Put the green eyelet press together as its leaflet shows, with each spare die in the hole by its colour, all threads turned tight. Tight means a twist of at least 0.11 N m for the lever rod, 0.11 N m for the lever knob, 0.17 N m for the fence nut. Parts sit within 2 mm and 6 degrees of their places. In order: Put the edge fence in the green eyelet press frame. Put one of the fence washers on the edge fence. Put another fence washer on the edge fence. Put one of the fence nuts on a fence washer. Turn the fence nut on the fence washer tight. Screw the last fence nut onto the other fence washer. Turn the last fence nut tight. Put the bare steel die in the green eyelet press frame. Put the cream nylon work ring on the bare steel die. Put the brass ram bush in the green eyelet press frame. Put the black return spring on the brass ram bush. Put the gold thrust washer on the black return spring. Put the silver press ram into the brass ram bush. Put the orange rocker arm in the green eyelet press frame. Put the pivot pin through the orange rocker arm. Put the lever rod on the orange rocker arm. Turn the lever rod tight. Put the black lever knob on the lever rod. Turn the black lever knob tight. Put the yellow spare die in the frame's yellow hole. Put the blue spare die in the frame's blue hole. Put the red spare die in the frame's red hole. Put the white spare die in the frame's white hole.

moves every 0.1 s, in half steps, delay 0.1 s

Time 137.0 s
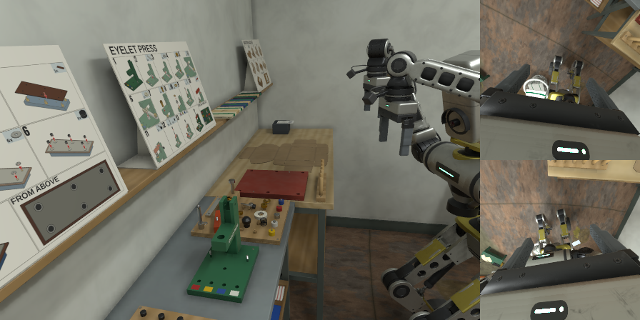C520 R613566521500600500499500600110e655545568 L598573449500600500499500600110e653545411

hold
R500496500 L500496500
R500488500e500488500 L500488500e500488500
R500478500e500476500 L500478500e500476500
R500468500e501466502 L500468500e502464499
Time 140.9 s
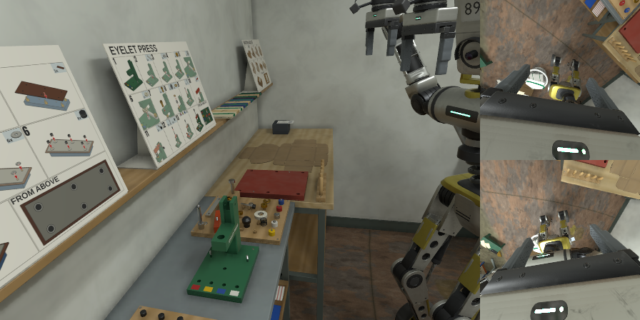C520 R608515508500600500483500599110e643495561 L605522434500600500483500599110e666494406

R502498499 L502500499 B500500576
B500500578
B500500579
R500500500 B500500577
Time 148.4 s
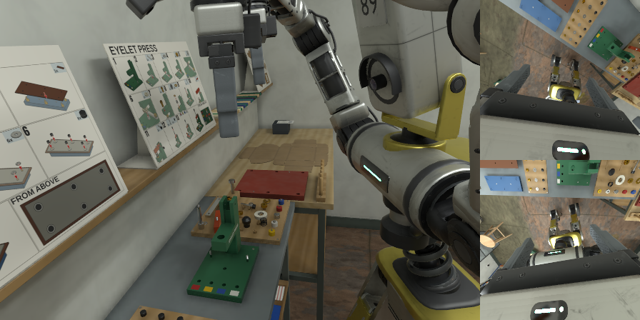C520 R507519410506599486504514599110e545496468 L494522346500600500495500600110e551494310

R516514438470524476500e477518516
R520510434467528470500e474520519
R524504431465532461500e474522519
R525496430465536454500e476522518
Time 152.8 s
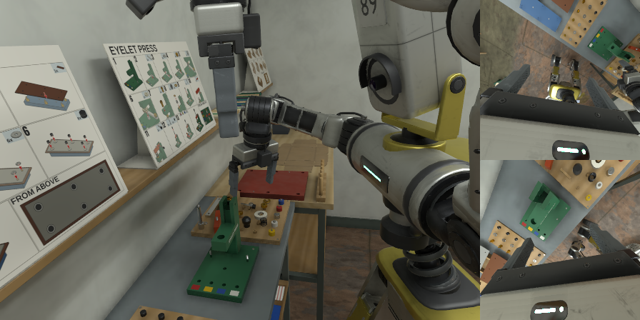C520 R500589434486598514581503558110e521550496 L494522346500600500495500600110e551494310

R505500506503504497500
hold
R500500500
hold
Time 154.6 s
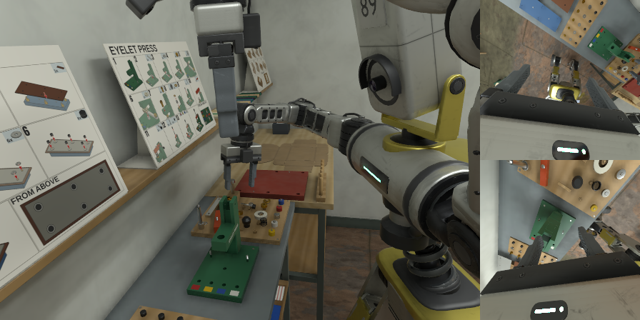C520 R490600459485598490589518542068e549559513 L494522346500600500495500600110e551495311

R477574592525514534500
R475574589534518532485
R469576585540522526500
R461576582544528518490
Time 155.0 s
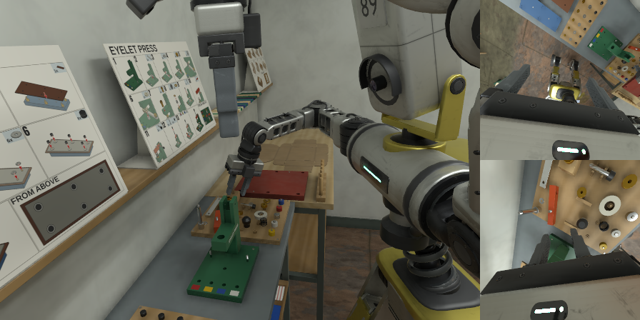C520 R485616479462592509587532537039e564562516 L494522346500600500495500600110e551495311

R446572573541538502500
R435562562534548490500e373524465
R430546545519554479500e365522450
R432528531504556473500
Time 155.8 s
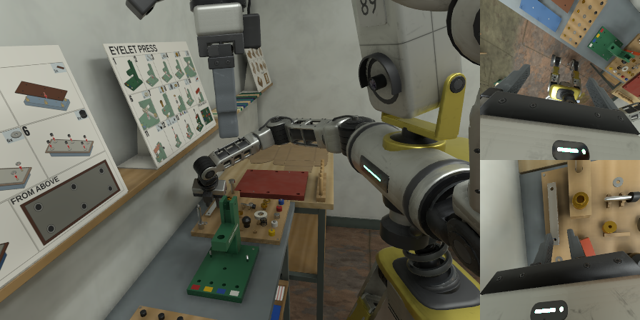C520 R461636500502589546599506484029e525570500 L494522346500600500495500600110e551494310

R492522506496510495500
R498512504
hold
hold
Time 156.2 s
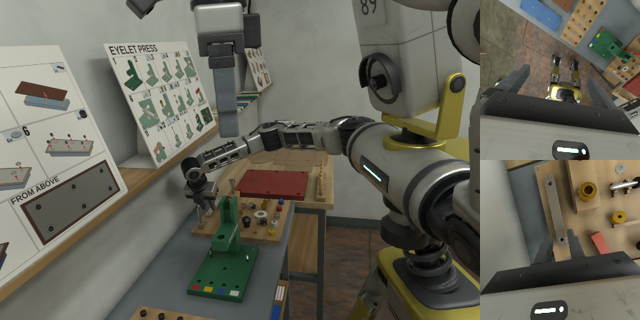C520 R458640502512591541596500473029e520572495 L494522346500600500495500600110e551494310

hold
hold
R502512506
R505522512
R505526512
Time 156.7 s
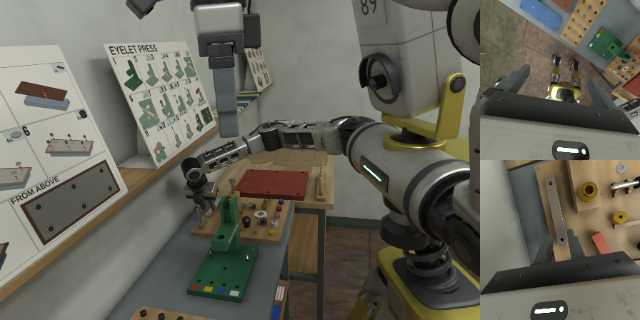C520 R458640502511591541596500474029e520573495 L494522346500600500495500600110e551494310

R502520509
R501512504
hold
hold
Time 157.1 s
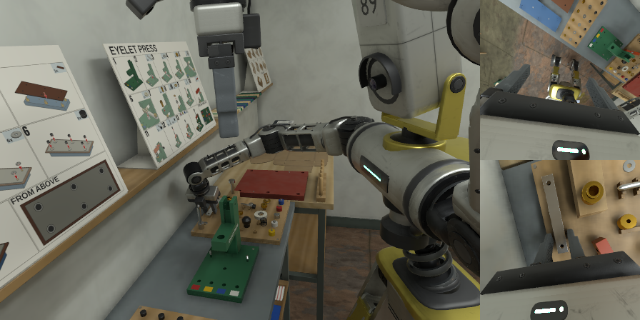C520 R459645504511590541596500474029e520574495 L494522346500600500495500600110e551494310

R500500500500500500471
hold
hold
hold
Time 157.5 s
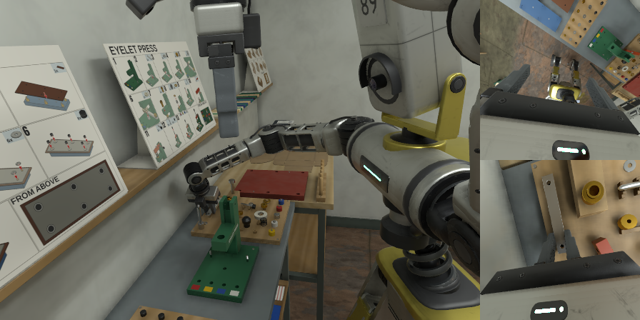C520 R459645504511590541596500474019e520574495 L494522346500600500495500600110e551494310

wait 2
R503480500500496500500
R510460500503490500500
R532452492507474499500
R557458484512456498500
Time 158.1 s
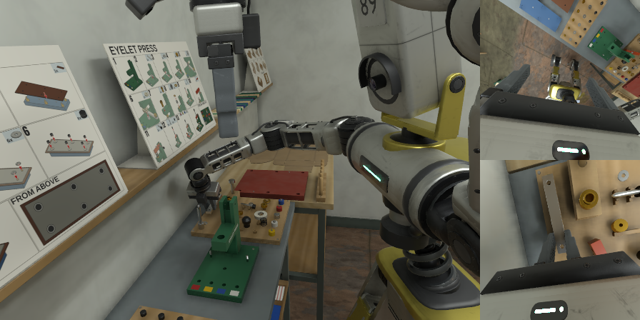C520 R460640504509590543598501479019e522572497 L494522346500600500495500600110e551494310

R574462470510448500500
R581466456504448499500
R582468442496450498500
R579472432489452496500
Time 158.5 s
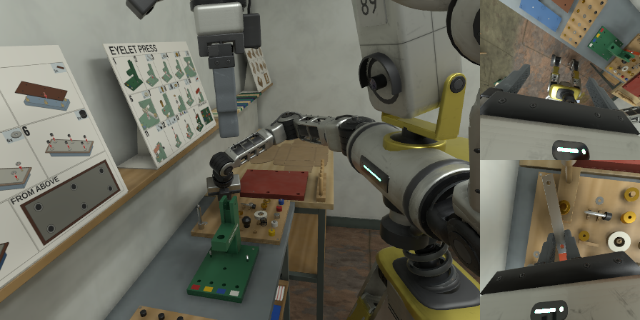C520 R476632496491587548599501517019e537568508 L494522346500600500495500600110e551494310

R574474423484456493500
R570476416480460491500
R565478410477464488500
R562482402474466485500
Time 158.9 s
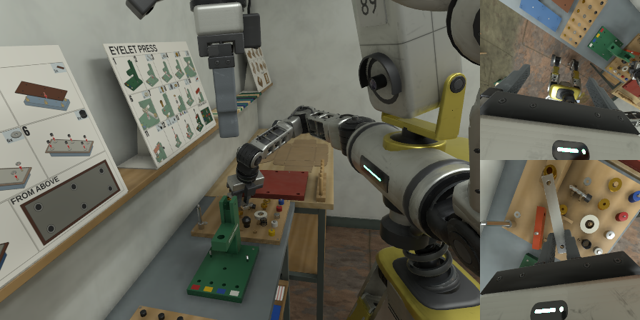C520 R490627482482592534590501544019e550565513 L494522346500600500495500600110e551494310

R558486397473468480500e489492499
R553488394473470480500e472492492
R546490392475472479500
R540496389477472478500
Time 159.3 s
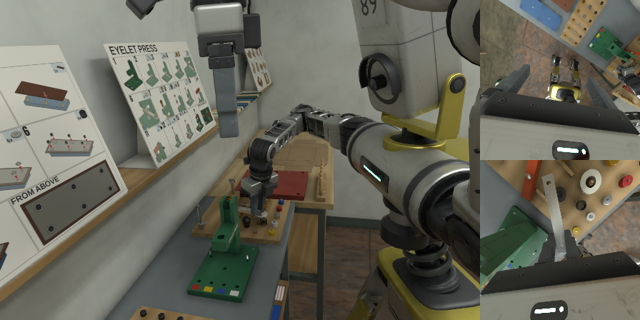C520 R504623458490599511575501566019e549563513 L494522346500600500495500600110e551494310

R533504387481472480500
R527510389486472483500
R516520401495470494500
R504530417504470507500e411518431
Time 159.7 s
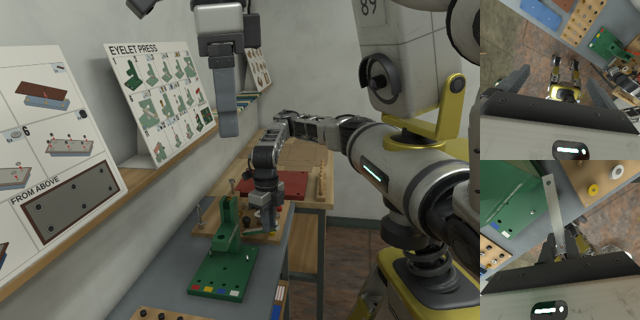C520 R510624437501600499562500578019e533565506 L494522346500600500495500600110e551494310

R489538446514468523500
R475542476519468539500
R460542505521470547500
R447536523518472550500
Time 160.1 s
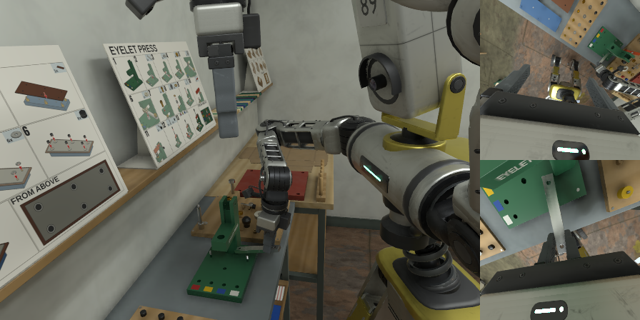C520 R507633425481598508540500592019e518570493 L494522346500600500495500600110e551494310

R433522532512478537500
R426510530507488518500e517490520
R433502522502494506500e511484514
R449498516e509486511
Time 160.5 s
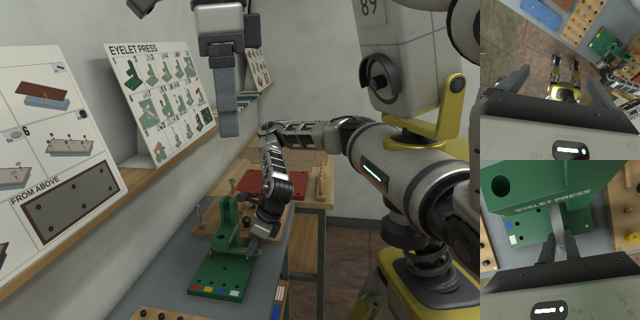C520 R493637431459591512527500596019e520572495 L494522346500600500495500600110e551494310

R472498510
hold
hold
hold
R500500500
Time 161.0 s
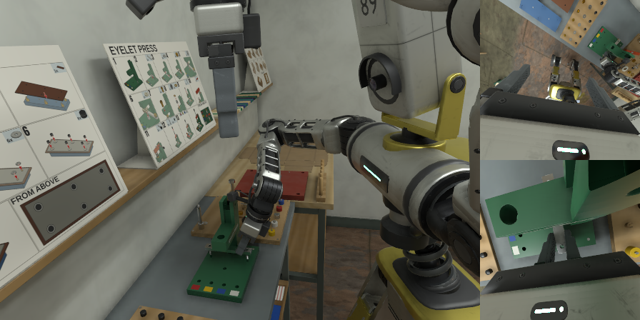C520 R488637433459591511526500596019e521570496 L494522346500600500495500600110e551494310

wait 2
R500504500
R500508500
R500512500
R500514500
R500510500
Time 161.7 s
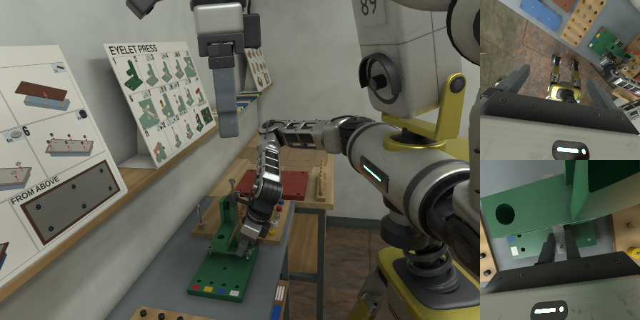C520 R488639433459591511526500596019e521571496 L494522346500600500495500600110e551494310

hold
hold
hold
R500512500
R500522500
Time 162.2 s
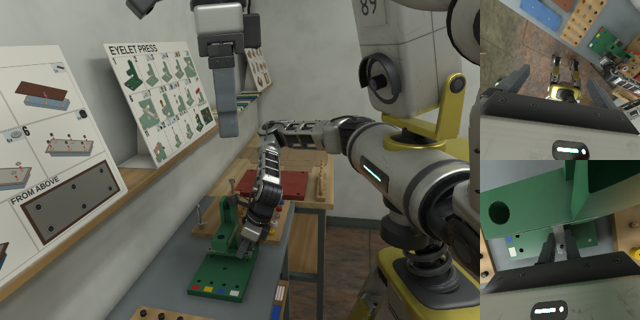C520 R488640433459591511526500596019e521571496 L494522346500600500495500600110e551494310

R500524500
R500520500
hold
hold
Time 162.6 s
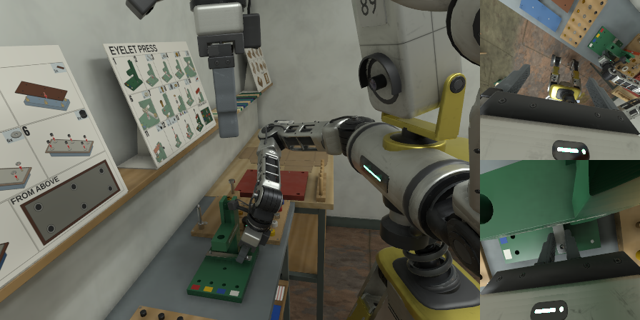C520 R488645433459591511526500596019e520574495 L494522346500600500495500600110e551494310

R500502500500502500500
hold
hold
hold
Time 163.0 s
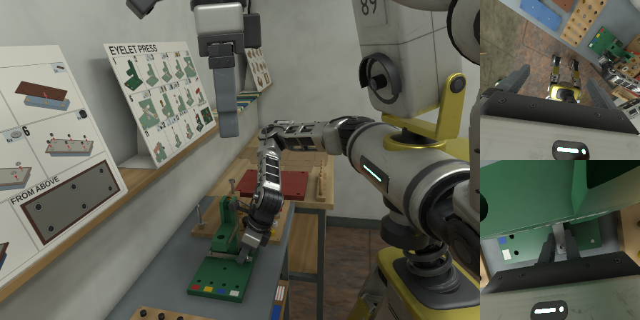C520 R488645433459591511527500596019e520574495 L494522346500600500495500600110e551494310

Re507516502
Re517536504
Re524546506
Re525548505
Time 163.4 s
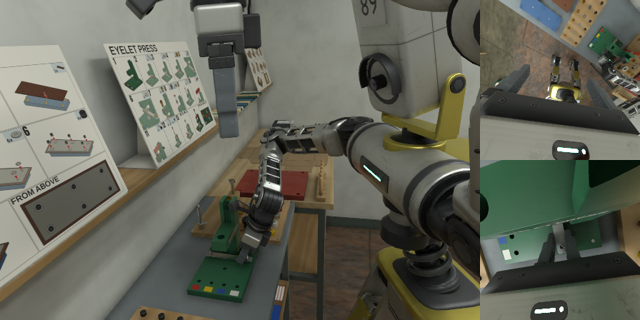C520 R488645433459591511527500596019e522577495 L494522346500600500495500600110e551494310

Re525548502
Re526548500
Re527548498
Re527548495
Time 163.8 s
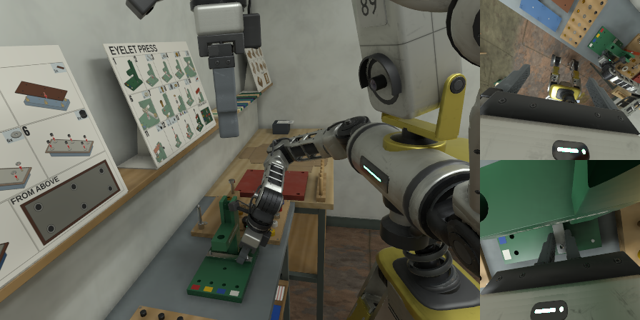C520 R488645433459591511527500596019e527587496 L494522346500600500495500600110e551494310

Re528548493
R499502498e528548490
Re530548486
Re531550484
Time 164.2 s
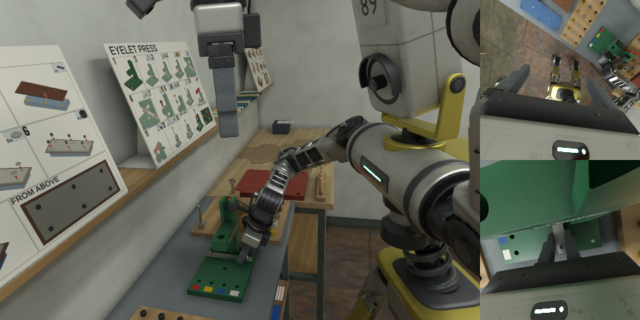C520 R488645433459591511527500596019e533597495 L494522346500600500495500600110e551494310

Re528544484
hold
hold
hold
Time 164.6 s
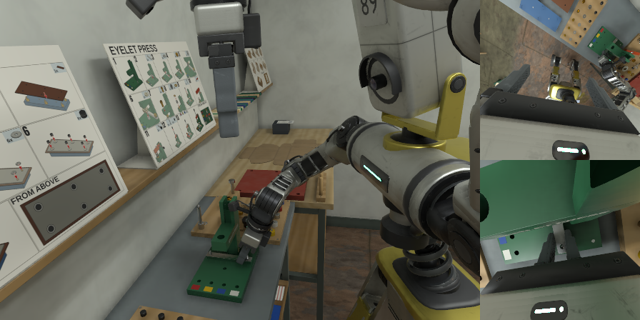C520 R488645433459591511527500596019e538605492 L494522346500600500495500600110e551494310

R498502501500500500513
hold
hold
hold
R506490501
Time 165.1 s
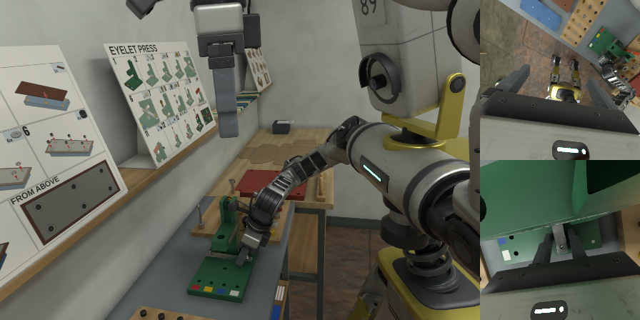C520 R488645433459591511527500596032e538605492 L494522346500600500495500600110e551494310

R516470500500506497500
R526452510496514493500
R537446532491522486500
R543452558485530482500
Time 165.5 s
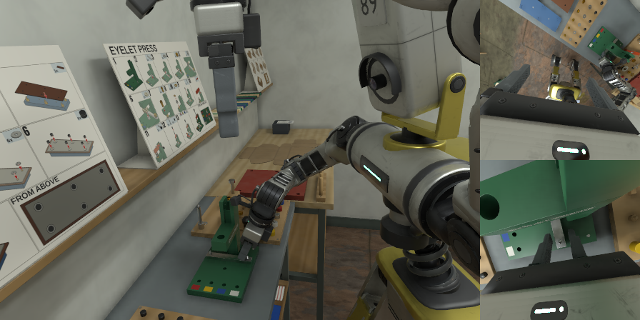C520 R491639434462592512532501595032e538604492 L494522346500600500495500600110e551494310

R542466579481536480500
R535480593478540482500
R526492600474542485500
R515502602475544489500
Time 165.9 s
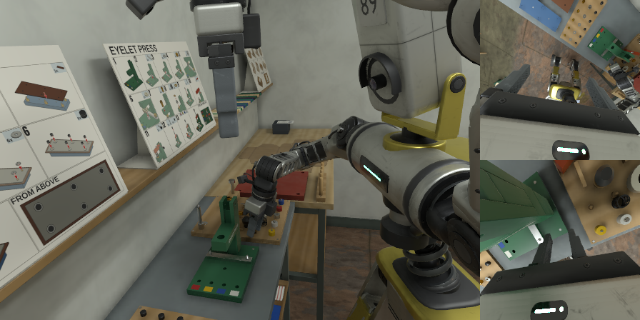C520 R499632449477597507555507583032e549593505 L494522346500600500495500600110e551494310

R500508601476548494500
R481512596479554497500
R460514593482558500500
R441518585486560499503
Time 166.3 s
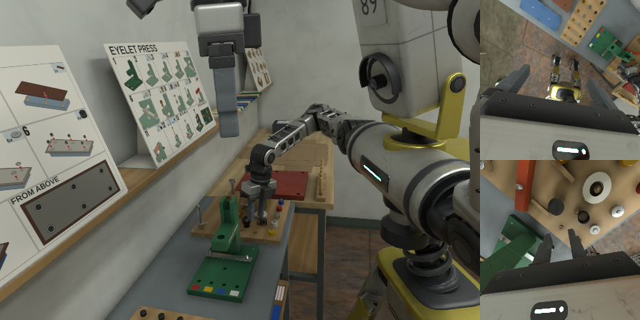C520 R499633470483599497581516557032e563561516 L494522346500600500495500600110e551494310

R423518574490562498500
R414518556495560494500e462646479
R406514537500556490500
R398508517501552486500
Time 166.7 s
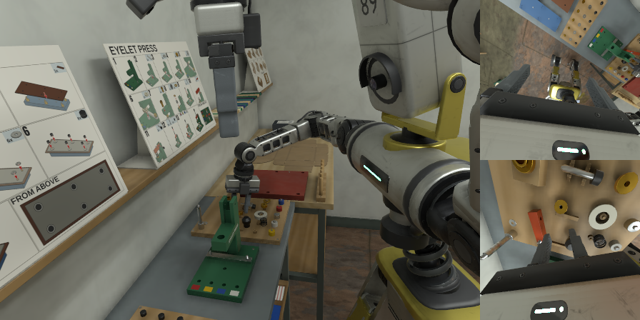C520 R484637487483599496598517514035e560574514 L494522346500600500495500600110e551494310

R396504503503550485500
R401500494502544483500
R415496488502538483500
R439500486501528489500
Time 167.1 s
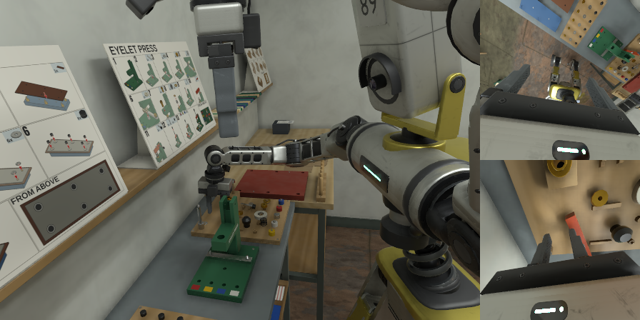C520 R463638489494600499597505477035e537593500 L494522346500600500495500600110e551494310

R468512490501516494500
R489516496502506499500
R497510497
hold
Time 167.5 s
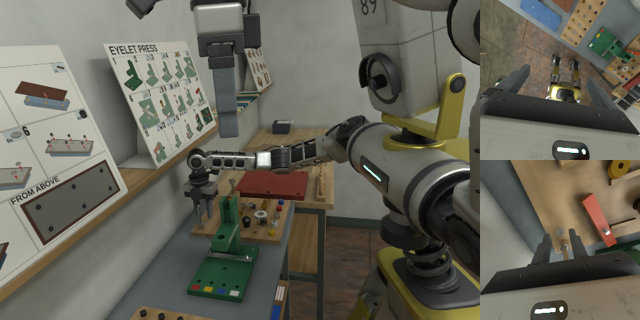C520 R455640487500600499593499464035e527594492 L494522346500600500495500600110e551494310

hold
hold
hold
R500512500
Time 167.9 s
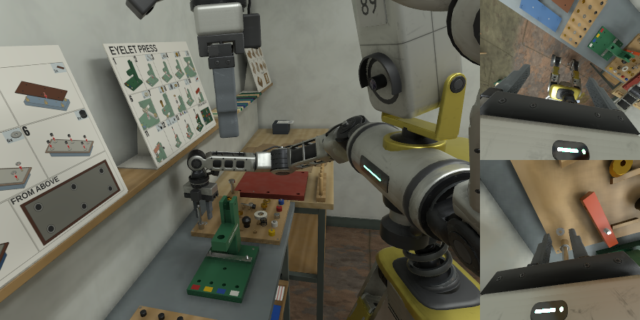C520 R455641487500600500593500464035e527594492 L494522346500600500495500600110e551494310

R501526502
R501530502
R500524500
R500512500
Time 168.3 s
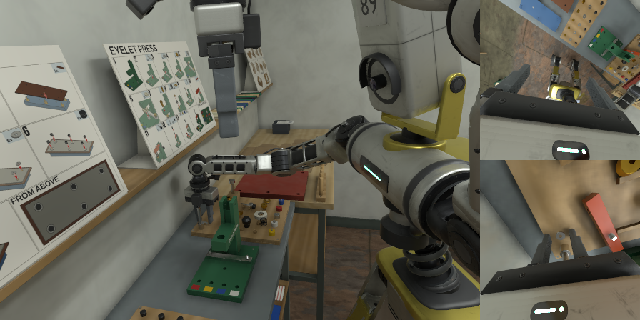C520 R455645487500600500593500464035e527595491 L494522346500600500495500600110e551494310

R500504500
hold
R500502500500500500489
hold
hold
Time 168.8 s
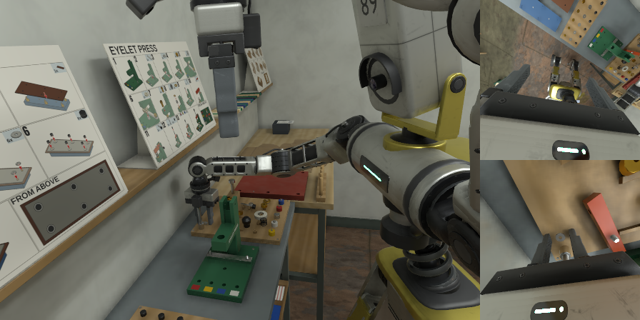C520 R455646487500600500593500464027e527596491 L494522346500600500495500600110e551494310

hold
R500502500500500500476
hold
hold
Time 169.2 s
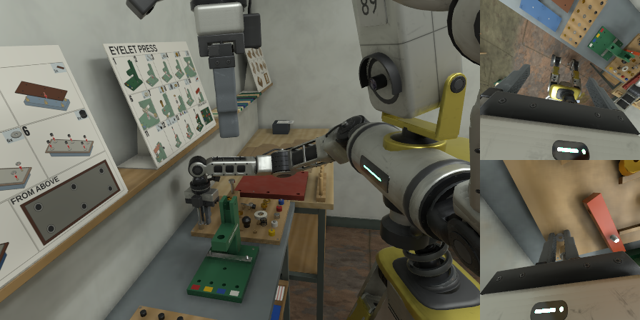C520 R455646487500600500593500464017e527596491 L494522346500600500495500600110e551494310

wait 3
Re499492506
R498500501e499478514
Re500470518
Re498468517
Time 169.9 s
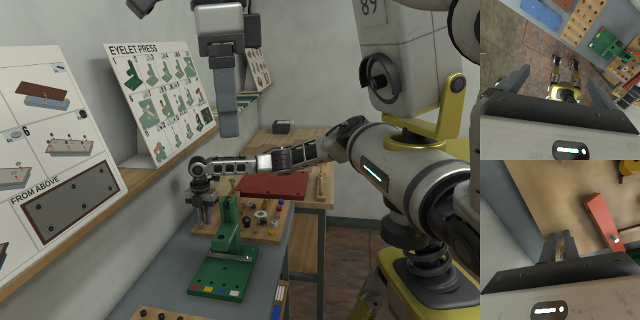C520 R455646487500600500593500464017e527594492 L494522346500600500495500600110e551494310

Re497468515
R500500500e496468514
Re497468513
Re496468511
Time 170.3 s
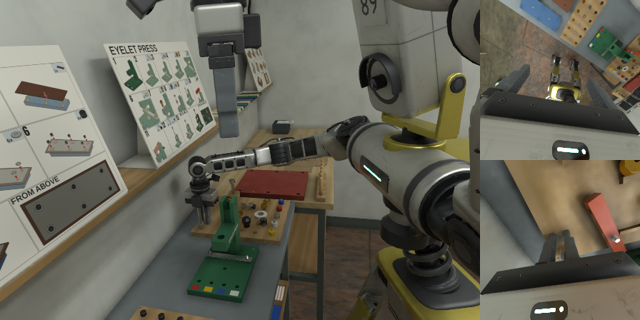C520 R455646487500600500593500464017e526587496 L494522346500600500495500600110e551494310

Re496472508
Re495474507
hold
hold
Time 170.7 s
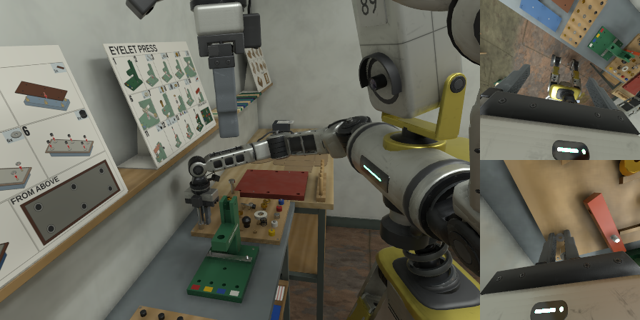C520 R455646487500600500593500464017e526581498 L494522346500600500495500600110e551494310

hold
R506482498505490512500
R511462494509478524500
R516448492512468534500
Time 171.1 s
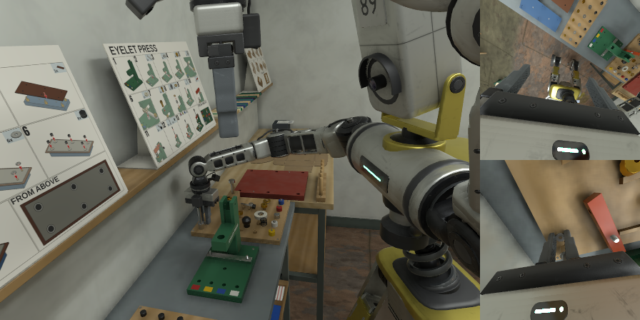C520 R455645487497600501594503466017e527580499 L494522346500600500495500600110e551494310

R520446483513458538500
R521446472511448535500
R518450459508442525500
R513460447505438512500
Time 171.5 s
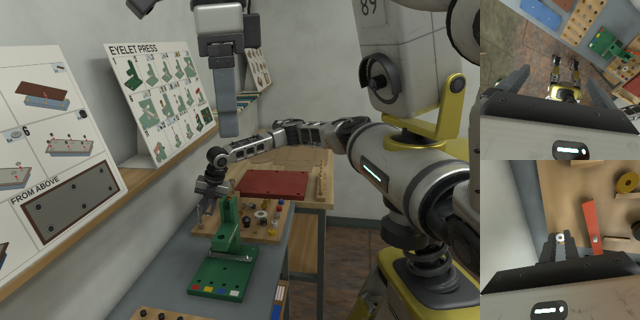C520 R459634483470595505595530497017e542574509 L494522346500600500495500600110e551494310

R510470437504436502500e498486501
R506480425506436492500
R501488413507438486500
R496500404510440481500
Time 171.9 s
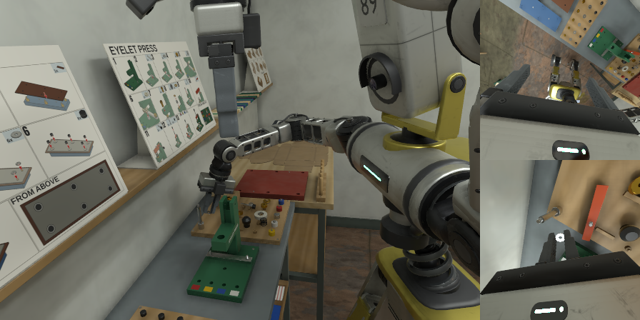C520 R462627470467594494585533541017e542571510 L494522346500600500495500600110e551494310

R494508399512444480500
R493516394512448480500
R491518395513454481500
R491524398513460484500e421512420
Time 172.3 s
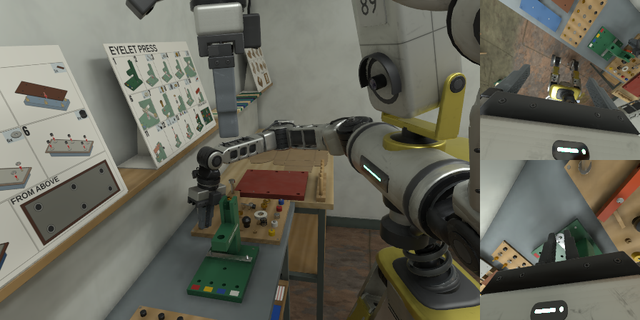C520 R461628449484598491564517575017e526576499 L494522346500600500495500600110e551494310

R492530403511462485500e430508418
R497532414510466487500
R499532433507470486500
R504526471504474492500
